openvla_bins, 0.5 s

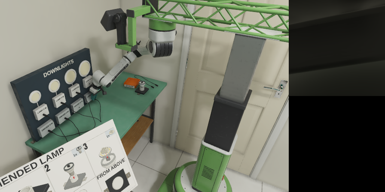R -396 14 1605, -34 68 65, 46 -49 75, 11. Base. Camera 961, 2 -83 -55

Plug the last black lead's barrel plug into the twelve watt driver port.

127 128 128 128 128 128 75 128 128 128
